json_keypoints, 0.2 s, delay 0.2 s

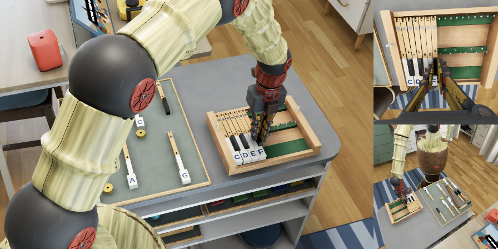R 551 -392 785, 0 1 -100, 29 -96 -1, 10. Base. Camera -278 -196 1754, 66 1 -75, 2 -100 1
{"arm": {"points": [551.6, -393.0, 904.6, 546.9, -377.6, 784.8, 555.5, -406.0, 784.4]}, "base": [0.0, 0.0, 0.000]}

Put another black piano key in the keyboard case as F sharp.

{"arm": {"points": [551.4, -392.9, 904.9, 544.5, -370.3, 785.1, 557.5, -413.1, 784.7]}}
